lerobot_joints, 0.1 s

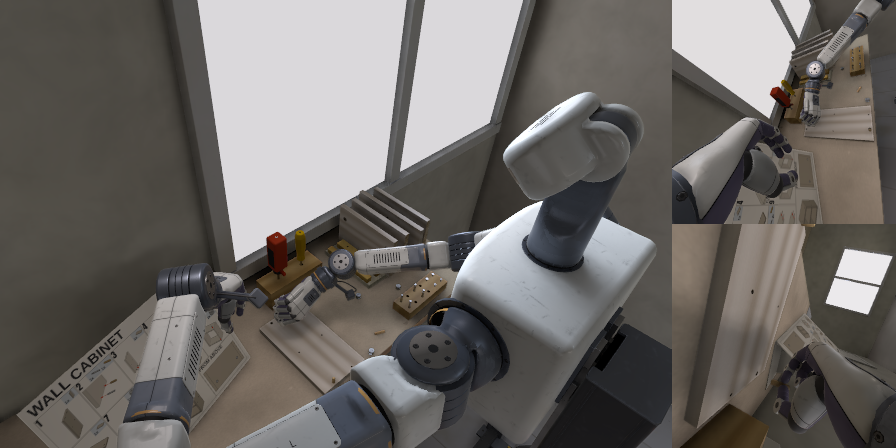R joints 39 13 -62 65 98 -32 -143, 596 92 66, 74 47 -49, -58 81 -9, 0, tips 17 35 106, 19 53 108, 7 44 67, -10 42 59, -21 40 54. L joints 84 81 -85 119 98 -54 -15, 461 284 319, 0 0 -100, -64 77 0, 26, tips 15 -26 125, 24 -67 125, 6 -67 125, -10 -40 66, -21 -39 60. Torso joints 920. Base. Camera -71 545 1031, 54 -55 -64, -69 -73 4
{"right_j1.pos": 38.7, "right_j2.pos": 13.2, "right_j3.pos": -62.3, "right_j4.pos": 65.0, "right_j5.pos": 98.1, "right_j6.pos": -32.0, "right_j7.pos": -143.4, "right_grip.pos": 0, "right_thumb_x.pos": 17.5, "right_thumb_y.pos": 35.3, "right_thumb_z.pos": 106.1, "right_index_x.pos": 19.4, "right_index_y.pos": 53.4, "right_index_z.pos": 107.7, "right_middle_x.pos": 6.7, "right_middle_y.pos": 43.6, "right_middle_z.pos": 67.0, "right_ring_x.pos": -9.6, "right_ring_y.pos": 41.9, "right_ring_z.pos": 59.4, "right_little_x.pos": -21.5, "right_little_y.pos": 40.0, "right_little_z.pos": 54.1, "left_j1.pos": 84.3, "left_j2.pos": 80.9, "left_j3.pos": -84.8, "left_j4.pos": 119.5, "left_j5.pos": 97.9, "left_j6.pos": -54.0, "left_j7.pos": -14.6, "left_grip.pos": 27, "left_thumb_x.pos": 15.3, "left_thumb_y.pos": -26.0, "left_thumb_z.pos": 124.6, "left_index_x.pos": 23.6, "left_index_y.pos": -67.0, "left_index_z.pos": 125.0, "left_middle_x.pos": 5.9, "left_middle_y.pos": -67.4, "left_middle_z.pos": 125.1, "left_ring_x.pos": -9.9, "left_ring_y.pos": -40.1, "left_ring_z.pos": 66.0, "left_little_x.pos": -21.4, "left_little_y.pos": -39.0, "left_little_z.pos": 59.6, "t1.pos": 919.7, "forward.pos": 0.0, "left.pos": 0.0, "turn_left.pos": 0.0}

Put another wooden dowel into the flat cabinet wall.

{"right_j1.pos": 34.3, "right_j2.pos": 8.3, "right_j3.pos": -55.3, "right_j4.pos": 58.7, "right_j5.pos": 104.1, "right_j6.pos": -30.3, "right_j7.pos": -154.6, "right_grip.pos": 0, "right_thumb_x.pos": 17.1, "right_thumb_y.pos": 37.5, "right_thumb_z.pos": 105.2, "right_index_x.pos": 19.4, "right_index_y.pos": 49.4, "right_index_z.pos": 105.7, "right_middle_x.pos": 6.7, "right_middle_y.pos": 44.6, "right_middle_z.pos": 66.0, "right_ring_x.pos": -9.7, "right_ring_y.pos": 42.0, "right_ring_z.pos": 59.2, "right_little_x.pos": -21.5, "right_little_y.pos": 41.0, "right_little_z.pos": 53.1, "left_j1.pos": 84.3, "left_j2.pos": 80.9, "left_j3.pos": -84.8, "left_j4.pos": 119.5, "left_j5.pos": 97.9, "left_j6.pos": -53.9, "left_j7.pos": -14.6, "left_grip.pos": 27, "left_thumb_x.pos": 15.3, "left_thumb_y.pos": -26.3, "left_thumb_z.pos": 124.6, "left_index_x.pos": 23.6, "left_index_y.pos": -67.0, "left_index_z.pos": 125.0, "left_middle_x.pos": 6.8, "left_middle_y.pos": -67.8, "left_middle_z.pos": 124.8, "left_ring_x.pos": -10.2, "left_ring_y.pos": -40.2, "left_ring_z.pos": 65.8, "left_little_x.pos": -20.8, "left_little_y.pos": -39.1, "left_little_z.pos": 59.3, "t1.pos": 919.7, "forward.pos": 0.0, "left.pos": 0.2, "turn_left.pos": 0.0}
